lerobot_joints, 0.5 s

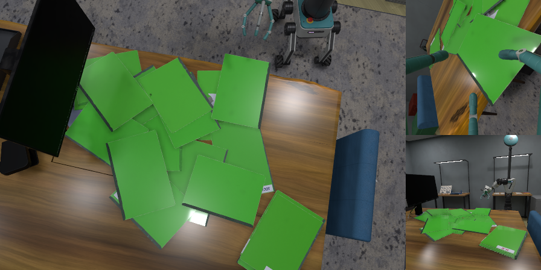R joints -22 42 32 137 25 -59 -149, 527 -545 168, 86 -22 -46, -44 12 -89, 94, tips 0 -53 199, 47 27 199, -47 27 199. Torso joints 264. Base. Camera 1323 -822 1418, -25 1 -97, 3 100 1
{"j1.pos": -21.7, "j2.pos": 42.2, "j3.pos": 31.8, "j4.pos": 137.1, "j5.pos": 25.3, "j6.pos": -58.8, "j7.pos": -149.0, "grip.pos": 54, "thumb_x.pos": 0.0, "thumb_y.pos": -52.9, "thumb_z.pos": 199.5, "index_x.pos": 46.6, "index_y.pos": 26.7, "index_z.pos": 199.1, "middle_x.pos": -46.6, "middle_y.pos": 26.7, "middle_z.pos": 199.3, "t1.pos": 263.9, "forward.pos": 0.0, "left.pos": 0.0, "turn_left.pos": 0.0}

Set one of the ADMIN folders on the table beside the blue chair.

{"j1.pos": -24.7, "j2.pos": 36.4, "j3.pos": 23.6, "j4.pos": 127.5, "j5.pos": 16.1, "j6.pos": -42.1, "j7.pos": -150.5, "grip.pos": 29, "thumb_x.pos": 0.0, "thumb_y.pos": -27.2, "thumb_z.pos": 197.5, "index_x.pos": 19.3, "index_y.pos": 11.6, "index_z.pos": 196.1, "middle_x.pos": -19.0, "middle_y.pos": 10.7, "middle_z.pos": 196.3, "t1.pos": 263.6, "forward.pos": 0.0, "left.pos": -0.2, "turn_left.pos": 0.0}
